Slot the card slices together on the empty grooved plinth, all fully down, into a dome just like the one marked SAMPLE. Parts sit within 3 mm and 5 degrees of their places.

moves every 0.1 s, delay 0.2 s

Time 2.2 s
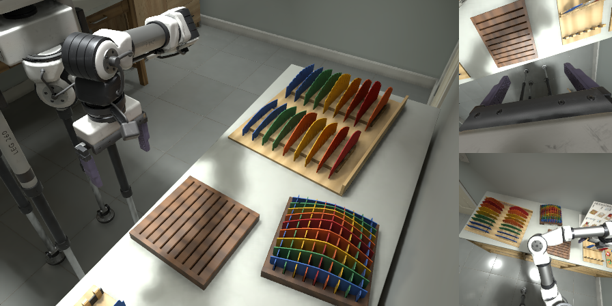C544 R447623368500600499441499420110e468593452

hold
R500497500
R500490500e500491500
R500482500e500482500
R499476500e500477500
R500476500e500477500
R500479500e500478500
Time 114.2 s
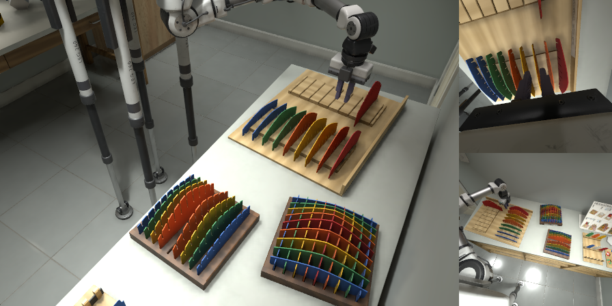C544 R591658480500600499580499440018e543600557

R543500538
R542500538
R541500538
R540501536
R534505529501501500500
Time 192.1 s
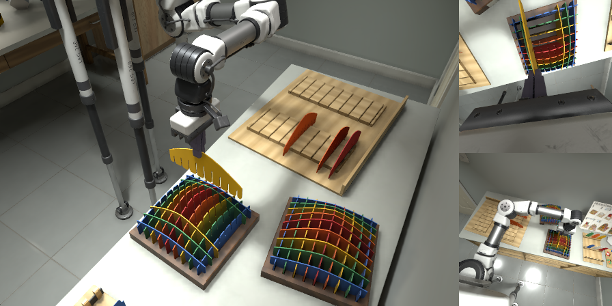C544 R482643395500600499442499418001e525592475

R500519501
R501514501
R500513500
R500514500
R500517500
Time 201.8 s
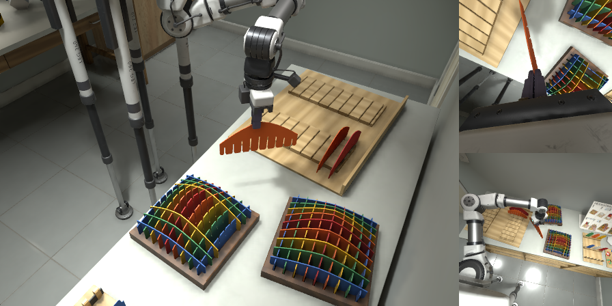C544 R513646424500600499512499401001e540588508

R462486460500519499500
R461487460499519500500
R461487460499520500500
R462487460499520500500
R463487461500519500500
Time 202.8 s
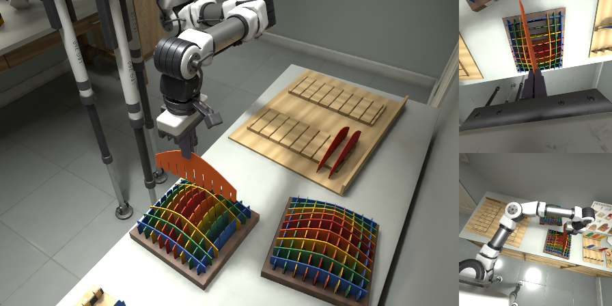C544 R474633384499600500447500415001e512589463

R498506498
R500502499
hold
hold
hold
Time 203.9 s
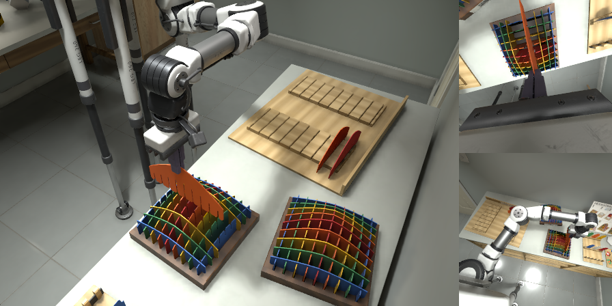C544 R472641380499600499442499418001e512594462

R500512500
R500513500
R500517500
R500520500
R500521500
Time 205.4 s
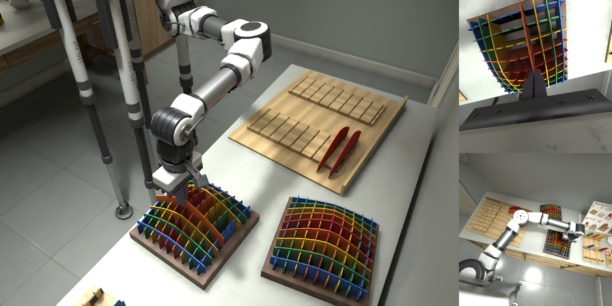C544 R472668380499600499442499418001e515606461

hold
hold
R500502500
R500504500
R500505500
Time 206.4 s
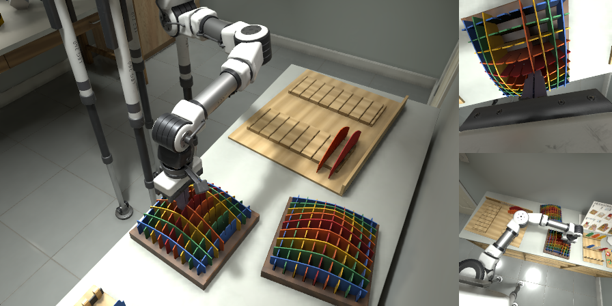C544 R472671380499600499442499418003e515607461

hold
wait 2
R500493500
R501484500
R504472502500498500500
R510465506500496500511
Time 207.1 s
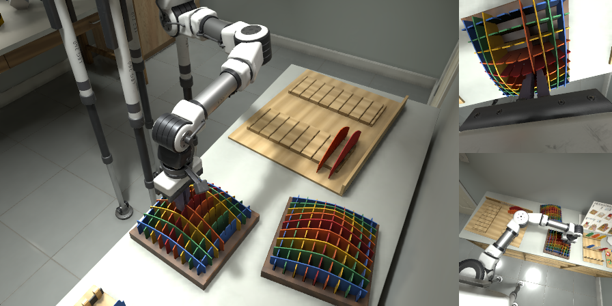C544 R472669380499600499442499418008e515606461

R524470516500490500500
R538482525500485500500
R546494530500482500500
R548502531500481500500e531492538
R548505531501481500500
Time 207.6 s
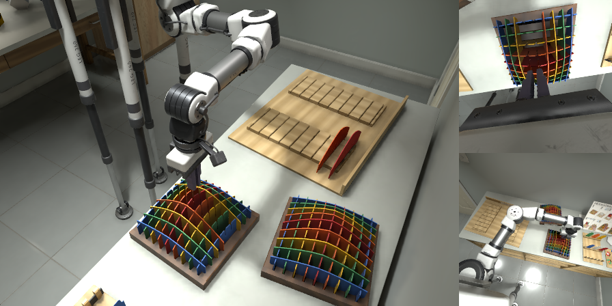C544 R484656388499600499457499410018e525599473

R548504532501481500500
R548504532500480500500
R548504531500480500500
R548505531501481500500
R548505532501481500500
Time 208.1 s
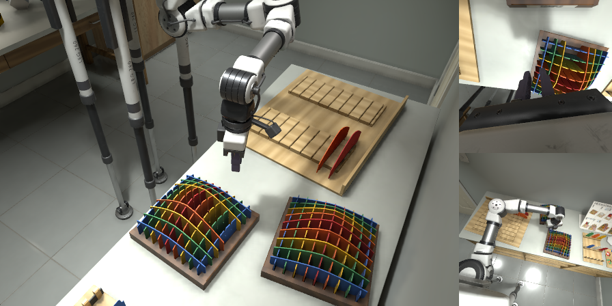C544 R509658405500600498491498400019e538596494

R548504532500481500500
R548504531500481500500
R548504531500481500500
R548505531500481500500
R548505532501480500500
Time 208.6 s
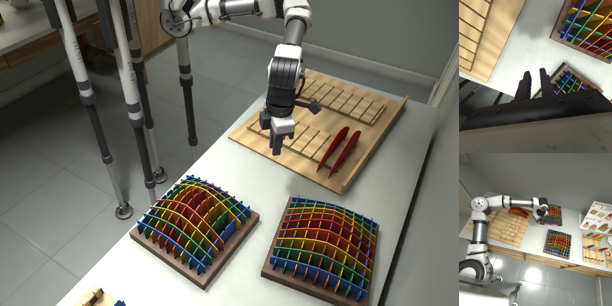C544 R535660422500600499526499404019e545596514

R548504532501480500500
R548504531500481500500
R548504531500481500500
R548505531500481500500
R545506530500482499500
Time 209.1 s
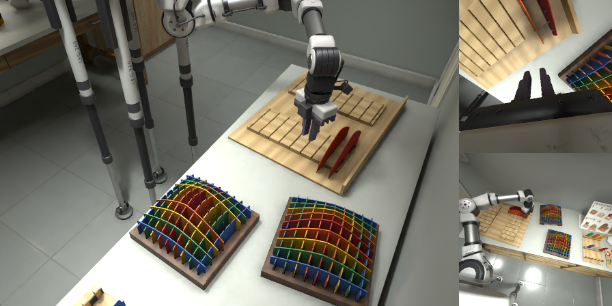C544 R560663439500600499559499419019e546598530

R538509525500485499500
R529512518500489500500
R518513511500493500500
R508511505
R502506502501499499500
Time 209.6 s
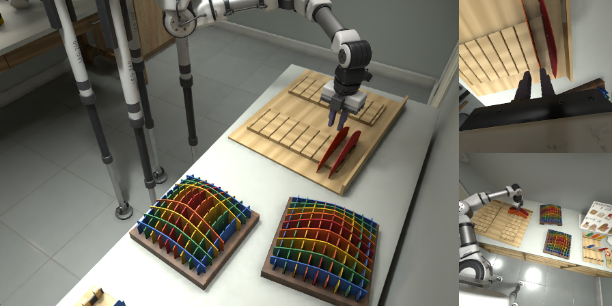C544 R580667452500600499578500438019e547601536

hold
R500500500500500500500
hold
hold
R499503499
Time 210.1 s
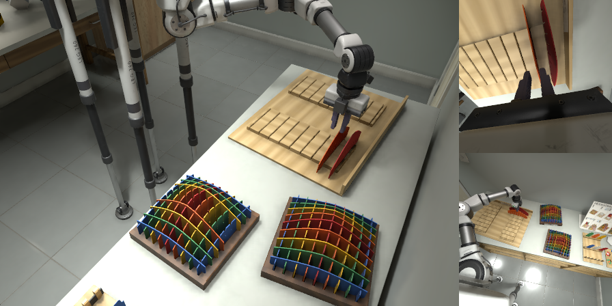C544 R581670453500600499580500439019e547602537

R499506499
R500511500
R500513500
R500511500
R500507500
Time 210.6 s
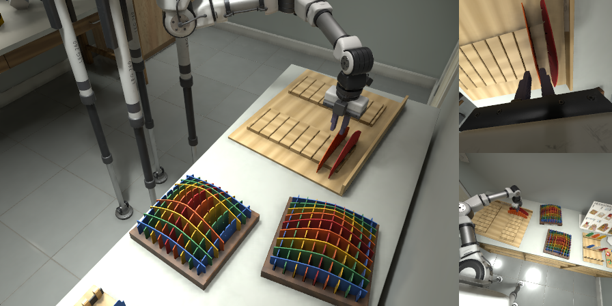C544 R581673453500600499580500439019e547604536

R500503500
hold
R500500500500500500482
hold
hold
hold
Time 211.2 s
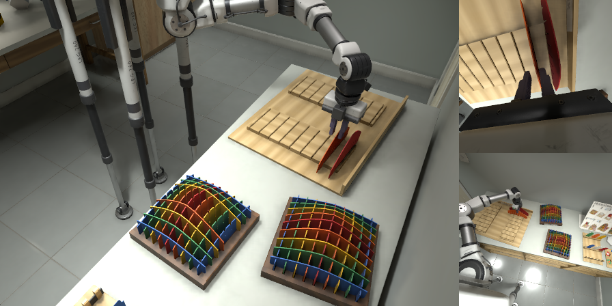C544 R581676453500600499580500439019e548605536

hold
hold
hold
hold
R500493500
R500485500
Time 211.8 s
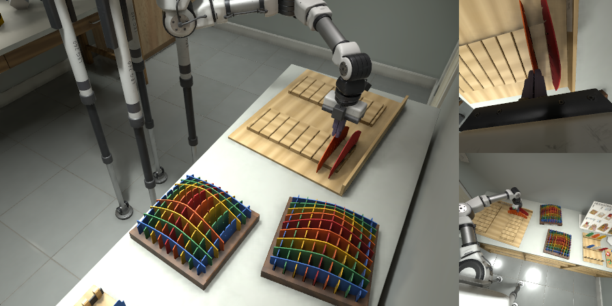C544 R581676453500600499580500439001e548605536

R498474499500501500500
R494467496500503500500
R481468488500508500500
R467473479500514500500
R458479474500518500500
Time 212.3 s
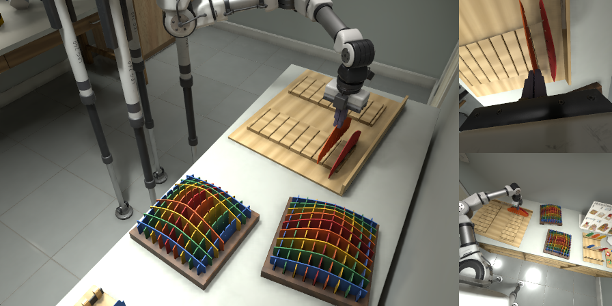C544 R578663451500600499576499435001e546598536

R455484473500519500500
R454486473500519500500
R454487473500519500500
R454487473500520501500
R455487473500520501500
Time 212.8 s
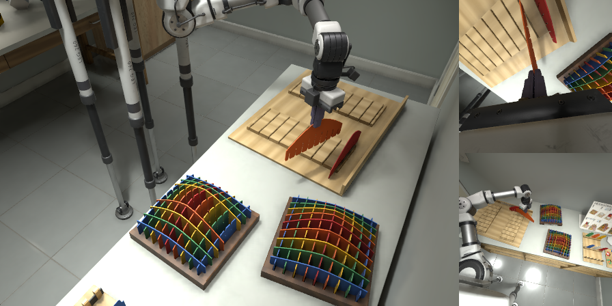C544 R554653436501600499550499413001e545593527

R455486472500519500500
R454486472500519500500
R454486473500520500500
R455486473500520500500
R455487473500519500500
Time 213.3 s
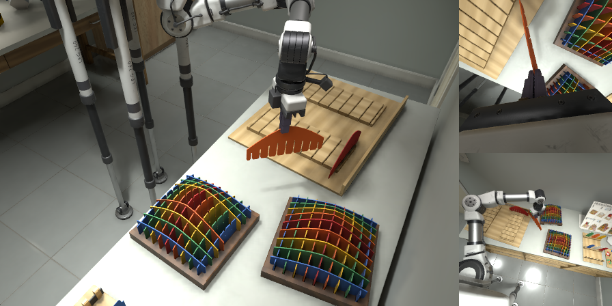C544 R530646422500600499515499401001e542590512

R455486472500519501500
R454486472500519501500
R455486473500519500500
R454487473500520500500
R455486472500520500500
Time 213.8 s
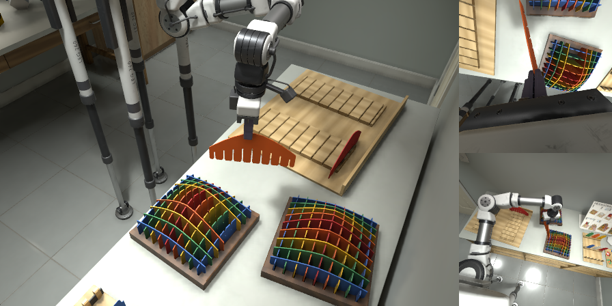C544 R506639407500600499480499402001e535588493

R455487473499519500500
R457489474499518500500
R464495478500515500500
R472501483500512500500
R483506490500507500500
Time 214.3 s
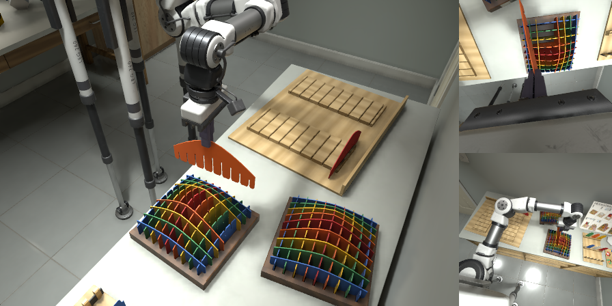C544 R483633393499600499449499414001e522587474

R491507495499504500500
R497505498
hold
hold
hold
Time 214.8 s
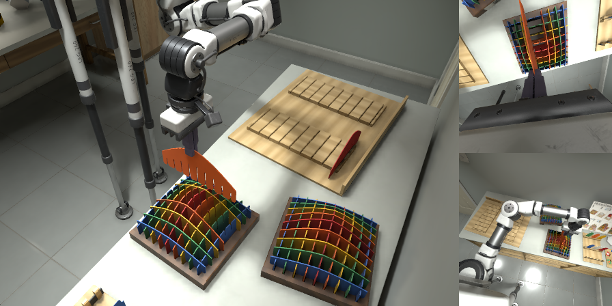C544 R478636390499600499442499418001e520589471

hold
R501506500
R501512500
R500519500
R500521500
R500518500
R500513500
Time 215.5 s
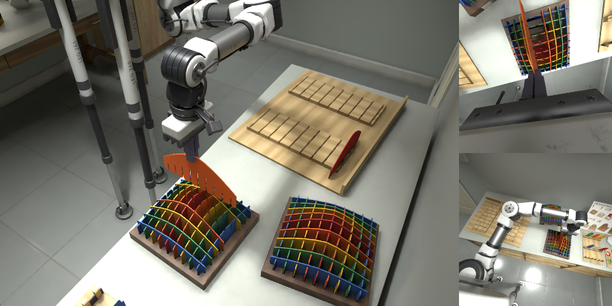C544 R479643390499600499442499418001e521592471

R500512500
R500514500501500500500
R500517500
R500520500
R500521500
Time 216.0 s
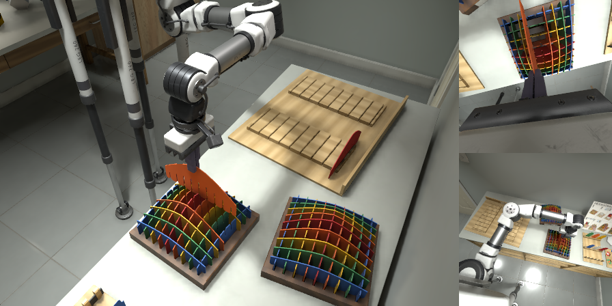C544 R479650390499600500442499418001e522596470

R500521500
R500521500e501507499
R500522500e502506501
R500519500
R500516500
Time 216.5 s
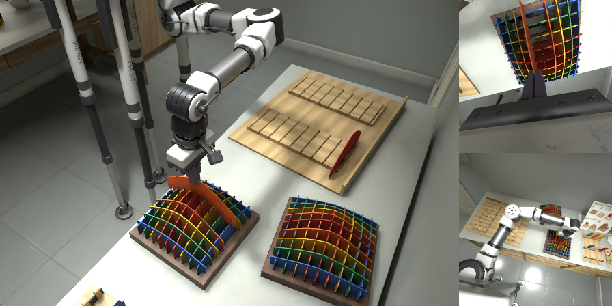C544 R479662390499600500442499418001e523600469

R500512500
R500510500
R500508500
R500506500
R500503500
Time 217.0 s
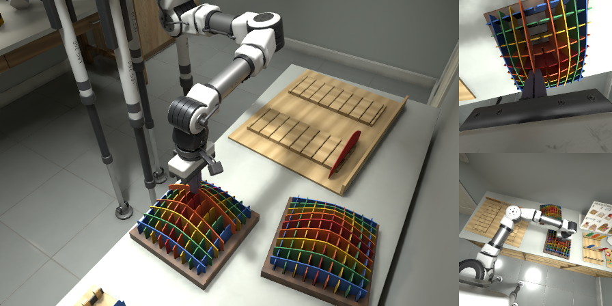C544 R479668390499600500442499418001e523603469

hold
hold
R500502500
R500504500
R500504500
R500504500500500500510
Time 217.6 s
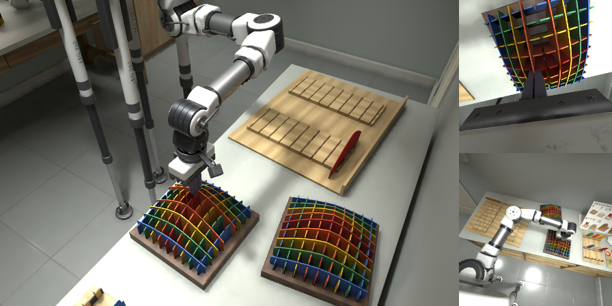C544 R479670390499600500442499418001e523604469

R500502500500500500508
hold
hold
hold
hold
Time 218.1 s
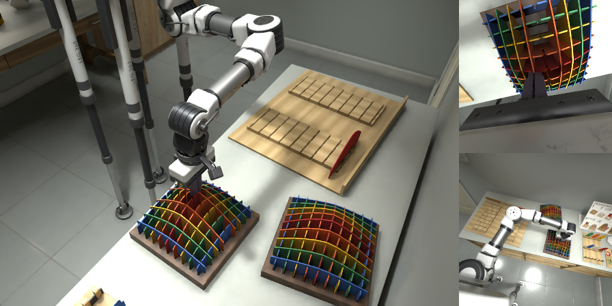C544 R479671390499600500442499418011e523605469

hold
hold
hold
R500494500
R501486500
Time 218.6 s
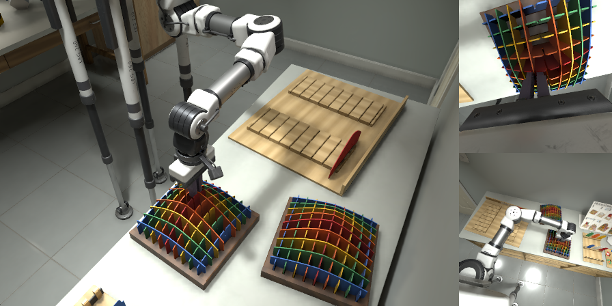C544 R479671390499600500442499418008e523605469

R504473502500498500500
R509465505500496500511
R522470512500491500500
R537481519500485500500
R547492523500482500500
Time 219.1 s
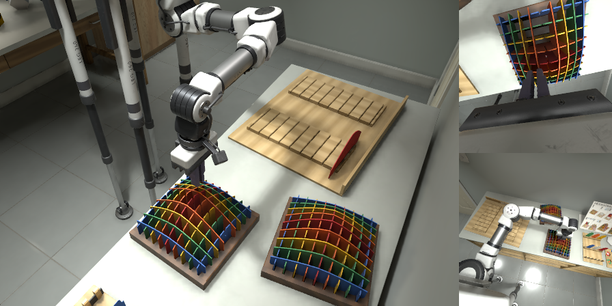C544 R483658393500600499448499415008e525598473

R549500524500481500500
R549504524500481500500
R549504525500481500500
R549504525500480500500
R548504525501480500500
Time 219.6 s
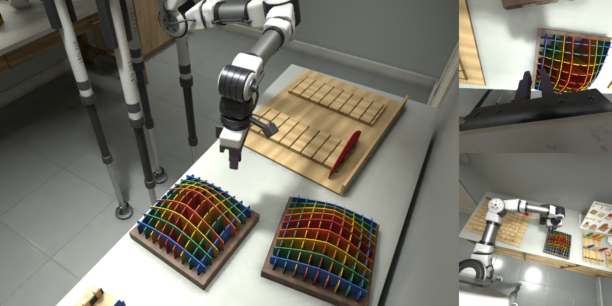C544 R509657405500600499480499402019e537596492

R549504524501481500500
R549503524500481500500
R549503525500481500500
R549504525500481500500
R549504524500481500500
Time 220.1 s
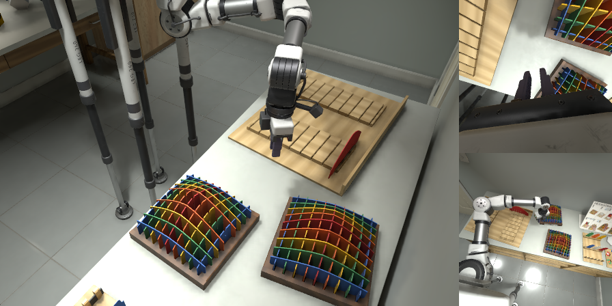C544 R535659419499600499516499401019e543596509

R549504524500480500500
R548504525500480499500
R548504525500481499500
R549503524500481500500
R549504524500481500500
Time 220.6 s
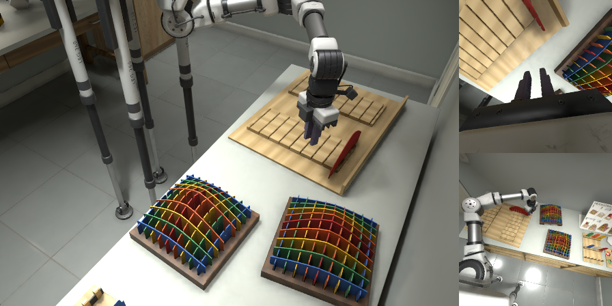C544 R560661432500600499550499413019e546597522

R548504524501481500500
R545505523500482499500
R538508519500485499500
R529512515500488499500
R517513509500493500500
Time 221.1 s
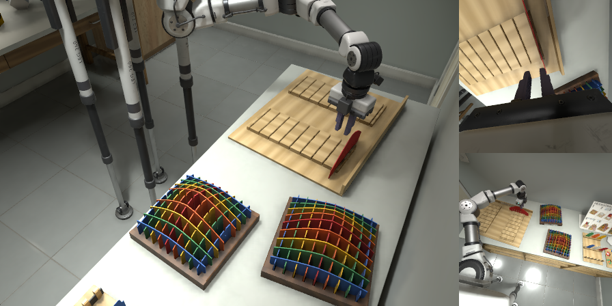C544 R584664444500600499575499434019e547600527

R508510504500497500500
R503505501
hold
hold
hold
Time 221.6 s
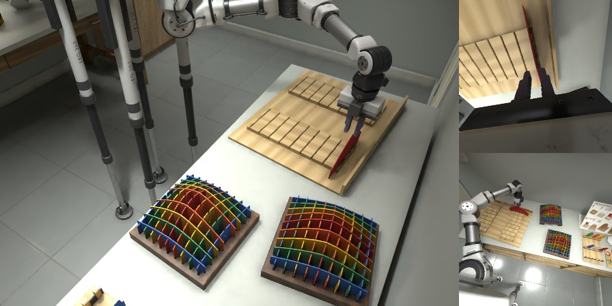C544 R589668447500600499579499439019e547603527

hold
R500504500
R500507500
R500511500
R500513500
R500511500
R500507500
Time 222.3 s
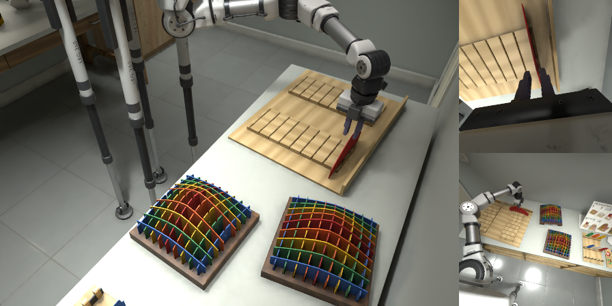C544 R589672447500600499579500439019e548605527

hold
hold
R500500500500500500481
hold
hold
hold
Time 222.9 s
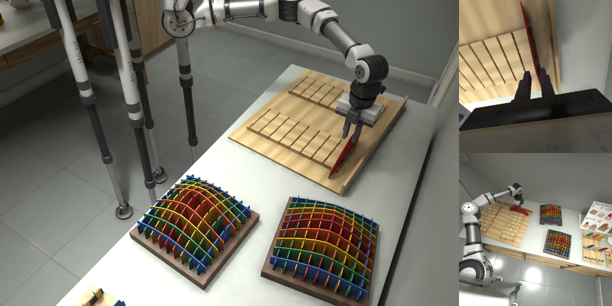C544 R589674447500600499579499439018e548606527

hold
hold
R500494500
R500487500
R498476499
R495468497500502500500
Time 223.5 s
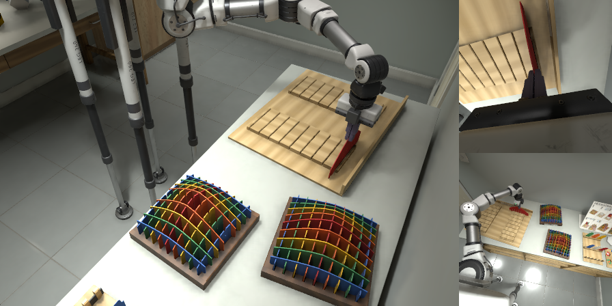C544 R589672447500600499579499439001e548605527

R482468490500507500500
R468472483500512500500
R458479478500516500500
R455484476500517500500
R454488475500518500500
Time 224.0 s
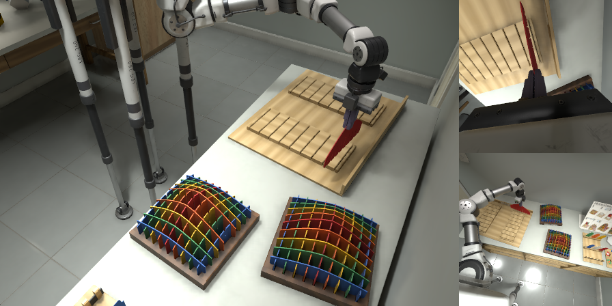C544 R580658442500600499571499430001e546596526

R453487475500518500500
R453487475501518501500
R453487475501518501500
R454487475500518500500
R453487475499518500500
